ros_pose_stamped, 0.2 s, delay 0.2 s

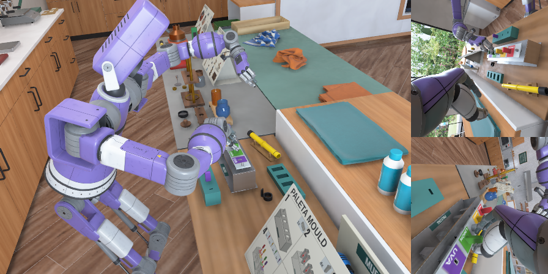R 445 204 148, 51 28 -82, -48 88 0, 21, tips 15 29 124, 24 65 125, 6 65 125, -10 40 65. L 487 501 292, 64 0 -77, 0 100 0, 16, tips 15 -25 125, 15 -69 125, 6 -43 74, -10 -40 66. Base. Camera 658 -947 926, -23 82 -53, 97 23 -8
right_pose: {position: {x: 0.4447, y: 0.2039, z: 0.1484}, orientation: {x: -0.236, y: 0.923, z: 0.075, w: 0.295}}
right_gripper: {position: 0.0210}
right_thumb: {thumb_x: 0.0149, thumb_y: 0.0288, thumb_z: 0.1241}
right_index: {index_x: 0.0238, index_y: 0.0648, index_z: 0.1252}
right_middle: {middle_x: 0.0059, middle_y: 0.0647, middle_z: 0.1250}
right_ring: {ring_x: -0.0101, ring_y: 0.0403, ring_z: 0.0653}
left_pose: {position: {x: 0.4872, y: 0.5011, z: 0.2924}, orientation: {x: 0.000, y: 0.940, z: -0.001, w: 0.342}}
left_gripper: {position: 0.0161}
left_thumb: {thumb_x: 0.0153, thumb_y: -0.0250, thumb_z: 0.1245}
left_index: {index_x: 0.0154, index_y: -0.0691, index_z: 0.1253}
left_middle: {middle_x: 0.0063, middle_y: -0.0432, middle_z: 0.0744}
left_ring: {ring_x: -0.0097, ring_y: -0.0404, ring_z: 0.0659}
base: {forward: 0.0000, left: 0.0000, turn_left: 0.000}

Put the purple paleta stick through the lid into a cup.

right_pose: {position: {x: 0.4273, y: 0.1802, z: 0.1831}, orientation: {x: -0.234, y: 0.923, z: 0.074, w: 0.295}}
right_gripper: {position: 0.0212}
right_thumb: {thumb_x: 0.0150, thumb_y: 0.0286, thumb_z: 0.1242}
right_index: {index_x: 0.0238, index_y: 0.0645, index_z: 0.1252}
right_middle: {middle_x: 0.0058, middle_y: 0.0648, middle_z: 0.1249}
right_ring: {ring_x: -0.0101, ring_y: 0.0403, ring_z: 0.0657}
left_pose: {position: {x: 0.4872, y: 0.5011, z: 0.2925}, orientation: {x: 0.000, y: 0.940, z: -0.001, w: 0.342}}
left_thumb: {thumb_x: 0.0154, thumb_y: -0.0251, thumb_z: 0.1245}
left_index: {index_x: 0.0154, index_y: -0.0688, index_z: 0.1252}
left_middle: {middle_x: 0.0062, middle_y: -0.0433, middle_z: 0.0746}
left_ring: {ring_x: -0.0097, ring_y: -0.0402, ring_z: 0.0653}
base: {forward: -0.0002, left: -0.0001, turn_left: 0.000}
